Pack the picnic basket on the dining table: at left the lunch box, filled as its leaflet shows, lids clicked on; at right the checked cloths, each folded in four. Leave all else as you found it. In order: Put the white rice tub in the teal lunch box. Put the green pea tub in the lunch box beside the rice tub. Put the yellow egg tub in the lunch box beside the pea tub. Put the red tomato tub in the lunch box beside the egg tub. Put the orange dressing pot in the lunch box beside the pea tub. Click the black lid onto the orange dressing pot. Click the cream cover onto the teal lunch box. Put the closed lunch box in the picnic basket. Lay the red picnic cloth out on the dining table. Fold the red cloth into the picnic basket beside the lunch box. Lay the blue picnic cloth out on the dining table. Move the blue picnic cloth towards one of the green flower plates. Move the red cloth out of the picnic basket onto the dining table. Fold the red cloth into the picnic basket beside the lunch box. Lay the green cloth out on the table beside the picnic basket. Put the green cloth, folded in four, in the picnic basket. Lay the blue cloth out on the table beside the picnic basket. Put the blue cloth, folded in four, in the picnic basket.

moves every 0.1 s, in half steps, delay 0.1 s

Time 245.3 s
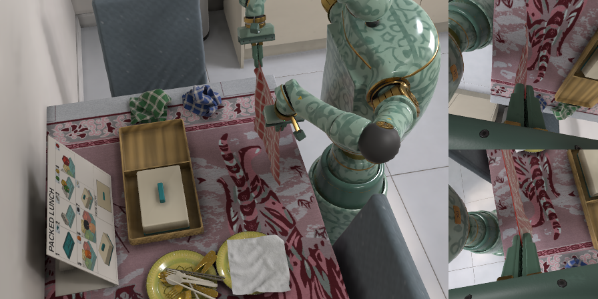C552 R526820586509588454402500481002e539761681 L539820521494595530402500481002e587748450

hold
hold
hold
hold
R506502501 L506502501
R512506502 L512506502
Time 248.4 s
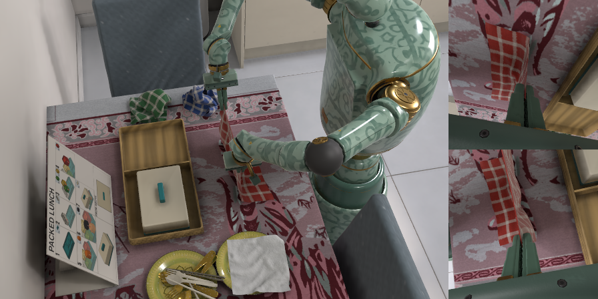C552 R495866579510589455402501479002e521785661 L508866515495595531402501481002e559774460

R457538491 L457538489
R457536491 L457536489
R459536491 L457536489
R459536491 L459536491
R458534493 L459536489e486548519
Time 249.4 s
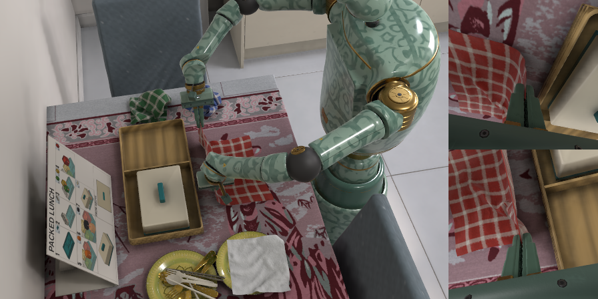C552 R476883575509588454402500480002e517801646 L489884512495595530402501481002e550794470

hold
R500498500
hold
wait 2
R508496502 L506496499502500500500
R514492503 L514492501504500501500
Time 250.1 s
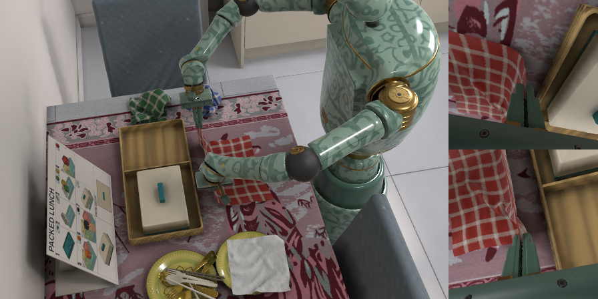C552 R476883575509588454402500480002e517801646 L489883512495595530402500481002e551794470

R522490503 L524490503506498501500
R528490504500498500500 L532490503508498502500
R538492506 L542492505508500502500
R542496507500498500500 L548494506510500502500
R546502506500496502500 L552500507510498502500
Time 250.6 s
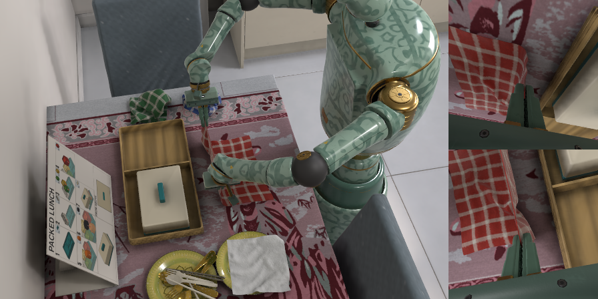C552 R483881576509588454402500480002e518797651 L497881512493593536402500480002e556792461

R546508506500494502500 L552506505510498500500
R543514507500494502500 L552512505508498500500
R543518507500496502500 L550518506508498500500
R542520507500496502500e504498511 L546522506506498499500
R540524506e503500507 L544524503504498499500
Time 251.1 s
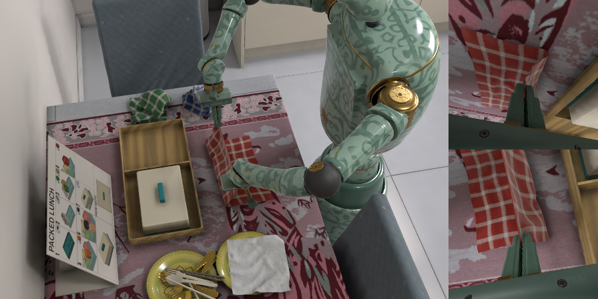C552 R495885577509588454403497476002e520797656 L510884514491590543402501478002e563793454

R538526506500498500500 L542528503
R538530506500498500500 L542530503502500500500
R533530507 L538530504502500500500
R531530507 L536530504
R531532507 L535530501e514520493
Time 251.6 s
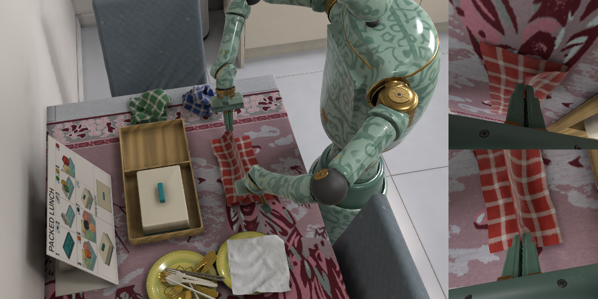C552 R505892578510588454403497474002e520799657 L520892515491589545403501477002e566796452

R527530506 L531530500e514522493
R525530505 L528528502
R523528507 L524526501
R517524506 L520524500
R513520505 L518520502e509518498
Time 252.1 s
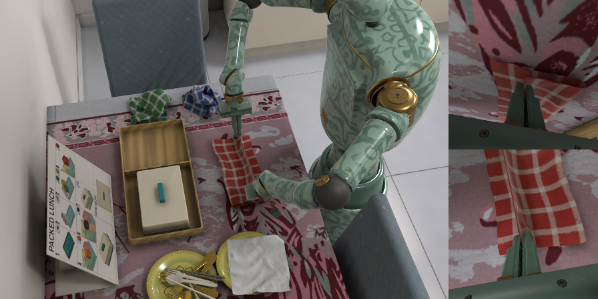C552 R512899579510588454403497474002e521803656 L527899516491589545403501477002e568801452

R509514504 L512514501e511518496
R507510504 L509510498e511514496
L505504497e507508497
R502502502 Le505504497
hold
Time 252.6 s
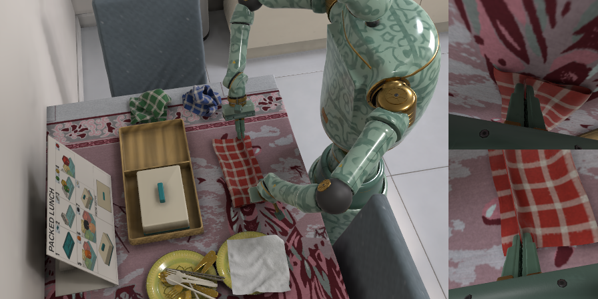C552 R513902579510588454403497474002e521804656 L530902516491589545403501477002e570804451

hold
R500500502502500502510 L502500498500500500510
R500500500502500502533 L502500500498500500533
R502498498 L502498502
R502496498500502500505 L501496504500500500505
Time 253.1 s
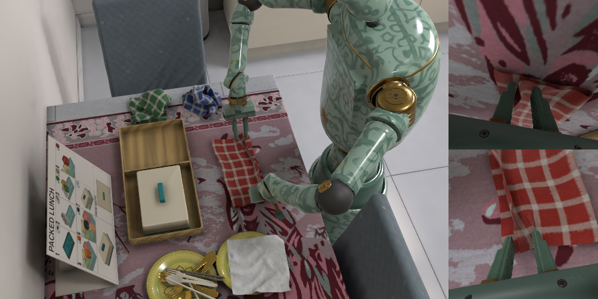C552 R514902579509588454404496474035e521804656 L530902516491589544403501477035e570804451

R504488501e502498509 L504490501
R505482503500500500504 L506482499500500500504
R505474505 L509474498
R505470507 L509470498
R503472503502504498500 L506470499498504502500
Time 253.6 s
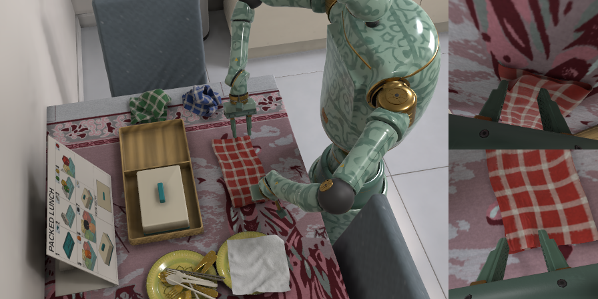C552 R514898579509588454403496475044e521801659 L531898516491589544403501477044e572800449

R500474498505510495500 L505474503495510505500
R495478493508518493500 L503480507492518509500e503492497
R492484488510524490503 L502486511490522510503e500502500
R489488485513528488500 L501488513487526512500e493502505
R487488483513530488500 L501488515487528514504e490502508
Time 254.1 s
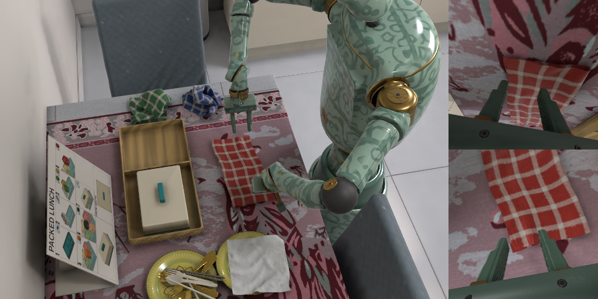C552 R513892578508591459401504489047e519797656 L532892517491591540401494491047e572798448

R487490483513530488500 L501490516486530516500e488500510
R489490483515530489500 L501490516487528514500e485500511
R489490483515530489500 L501490516485528513500e488502508
R487488483513530488503 L501490515485528515500e492510509
R487488483513530488500 L501490515485530515500e492508509
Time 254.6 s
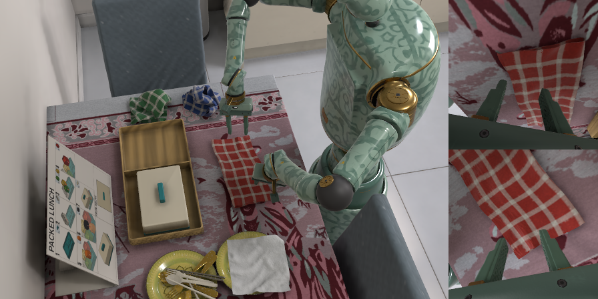C552 R510890574508595469403514519047e517795648 L532890521488594530404481520048e569799451

R490488481515530489500 L501488516487530514500e485500511
R490492479515530489500 L498490518487528514500
R490494479513530488500 L498494520485528511500
R491496476514532493500 L497498524484530509500
R494500470513532495500 L496502528482530506500
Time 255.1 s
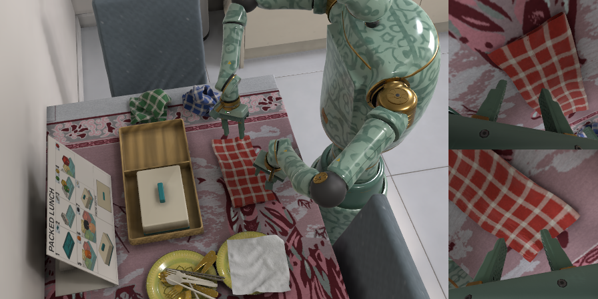C552 R506888568510597478414520548050e515794638 L532888526483596522416474548048e563799456

R493504466513530495500 L494504529482530506500
R493506466513530497500 L493506531480530506500
R495506464515532497500 L493506533481528504500
R497506465515532497500 L493506533483528505500
R495506464515532497500 L493506533483530505500
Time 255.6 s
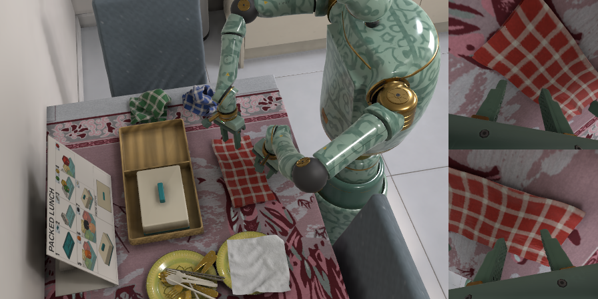C552 R504889559510599488433515573050e515796623 L530889534482598510434480572048e552799468

R495506464515530497500 L493506533481530504500
R495506464513530497500 L491506533480530506500
R495508466513532497500 L491506533480530506500e469494561
R497506467513532497500 L493506533483530505500e473494562
R497506465515530497500 L493504533483528505500
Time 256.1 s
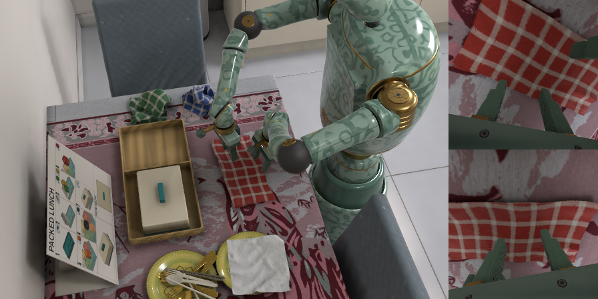C552 R503891550511599498458506591050e519800607 L528891543478598499458492590048e544798484

R498506471513524499500 L495502525485524503500
R498502479508516500500 L494502517489516504500
R498500489504508501500 L498502510496508501500
L501500504
L500498500500500500500
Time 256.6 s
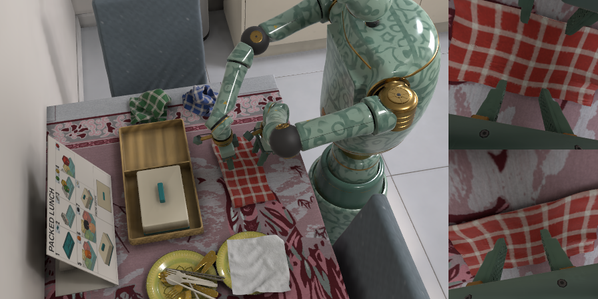C552 R502892544513599505474499596050e523803598 L526892548476597493473500596048e541798492

R502500500498500500500
hold
R500498500500500500500
R500498500 L502500500
R502502500 L502502500
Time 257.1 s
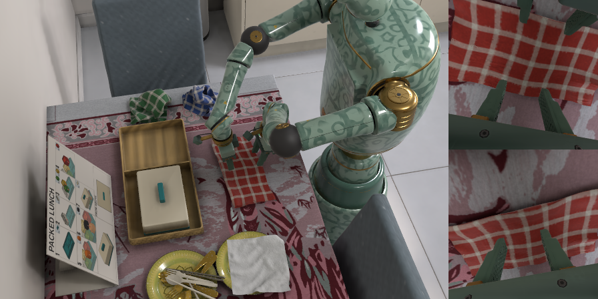C552 R502892544513599504474500596050e523803599 L526892548475597493473500596048e541798492

R502516502500504502500 L497516503500504498500
R501530504500506502500 L492530507501508496500
R503536503500506502500 L492536507501508496500
R502534502500506502500 L495532505500508498500
R502528502 L497526503
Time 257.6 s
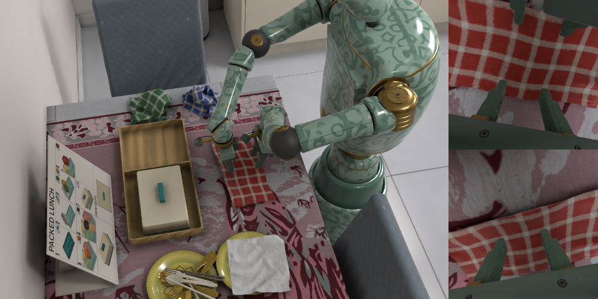C552 R502899545512599503477499597050e525808598 L525899550478597494478500598048e542803493

R502522500 L500520502
R502520500 L502516500
R500518500 L502514500
L500510500
hold
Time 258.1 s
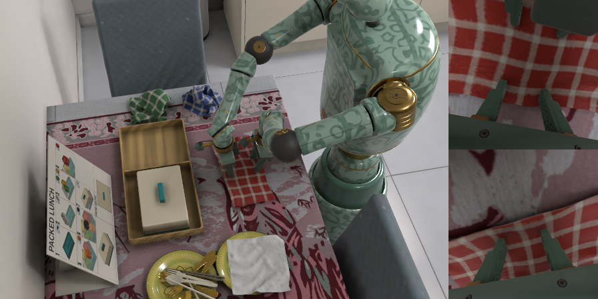C552 R502905545512599503478499598050e527812596 L525904550478597495479500598048e543807494

R500500500
hold
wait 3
R500500500 L500500500
R502502500 L500502500
R502504500 L500504500
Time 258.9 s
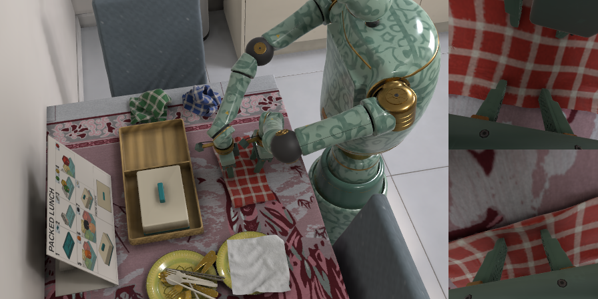C552 R502905545512599503478499598050e527812596 L525904550477597495479500598048e543807494

R502506500 L500504500
R502506500 L500504500
R502506500 L500504500
R502504500 L500504500
R502506502 L498504500
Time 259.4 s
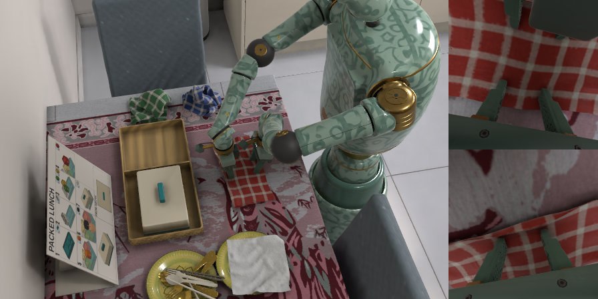C552 R502906545512599503478499598050e528813596 L524905550477597495479500598048e543808494

hold
hold
R502506500500500500490 L498504500500500500492
R502504500500500500490
hold
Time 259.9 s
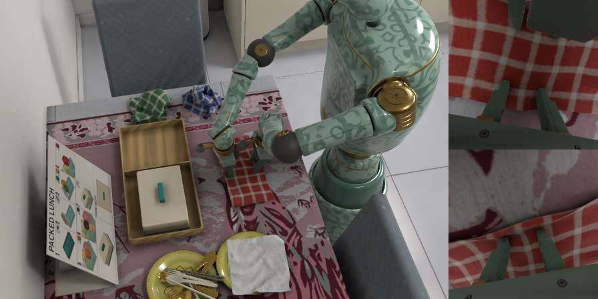C552 R502906545511599503478499598040e528813596 L524905550478597495479500598040e543808494

hold
R502504502500500498494 L500504498500500500495
hold
hold
hold
R502506500500500500494 L500506498500498500493
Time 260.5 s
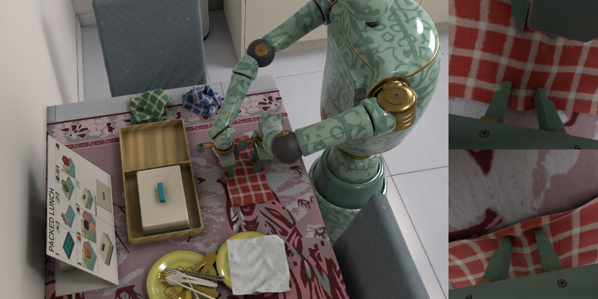C552 R502906545512599503478499598035e528813596 L524905550477597495480500598036e543808494

hold
R502504502
L500504500
R500504500500500500493 L500504500500500500494
hold
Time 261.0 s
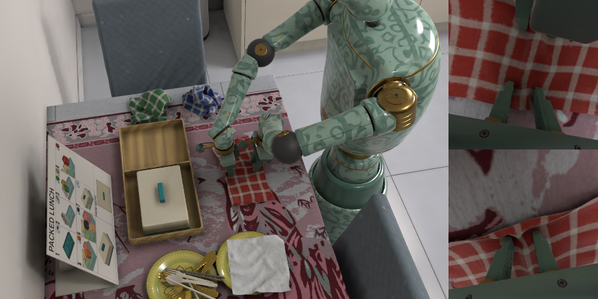C552 R502906545511599503478499598023e528813596 L524905550477597495479500598023e543808494

R502506500
hold
R502504502500500498494 L500506498500500498493
hold
hold
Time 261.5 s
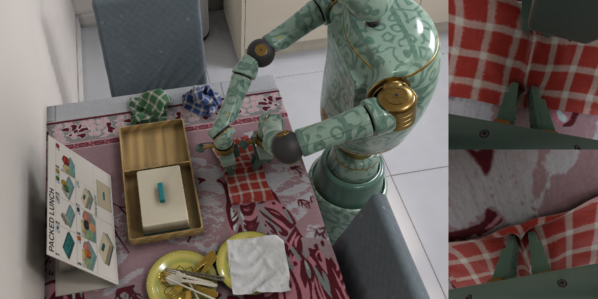C552 R503906545512599503478499598017e528813596 L524905550478597496479500598017e543808494

L500504498
R502506500500500500494 L500504498500500500494
hold
hold
R500504500 L500506500
R502504500500500500496 L500506500500500500496
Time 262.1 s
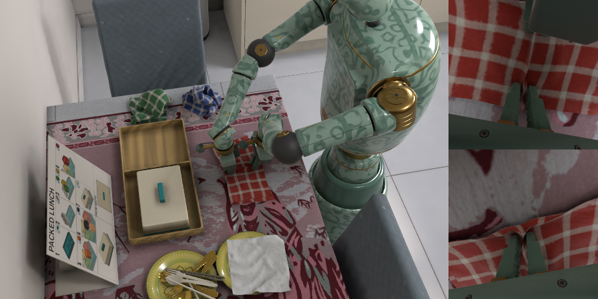C552 R502906545511599503478499598011e528813596 L524905550478597496479500598011e543808494

hold
L500504500500500500503
R502504502
R502506502500500498495 L500504500500500500495
hold
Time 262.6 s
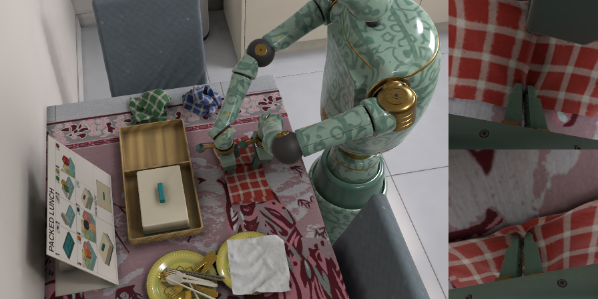C552 R503906544511599503478499598003e528813596 L524905550478597496480500598002e543808494

L500506498
R500504502
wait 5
R499506504
hold
hold
R500500500 L500500500
hold
hold
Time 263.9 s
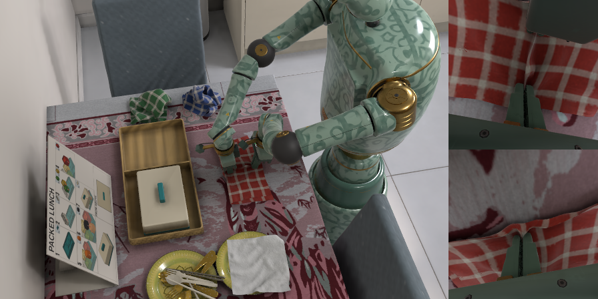C552 R503906544512599503478499598002e528813595 L524905550478597496480500598002e543808494

hold
R500500500 L500500500
hold
hold
hold
hold
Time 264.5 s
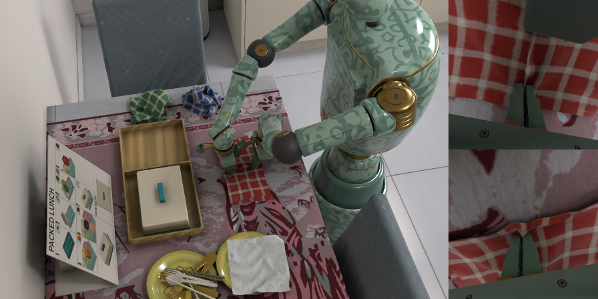C552 R503906544512599503478499598002e528813595 L524905550478597496479500598002e543808494

R500500502500500500510 L500500500500500500510
R500500502500500500508 L500500500500500500508
hold
hold
hold
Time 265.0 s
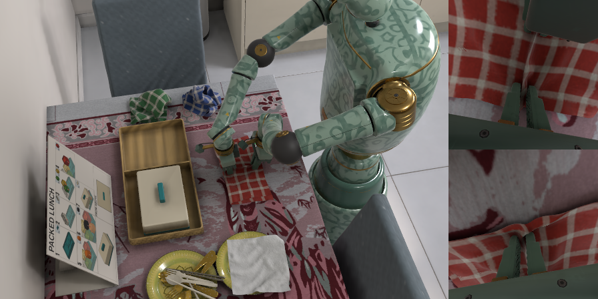C552 R503906544512599503478499598010e528813596 L524905550478597496479500598010e543808494

hold
hold
L502500500
hold
hold
hold
hold
hold
hold
hold
hold
hold
hold
hold
hold
hold
hold
hold
hold
hold
hold
hold
hold
hold
hold
hold
hold
hold
hold
hold
hold
hold
hold
hold
hold
hold
hold
hold
hold
hold
hold
hold
hold
hold
hold
R502500500500500500510 L500500500500500500510
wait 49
R500500500500500500510 L502500500500500500510
hold
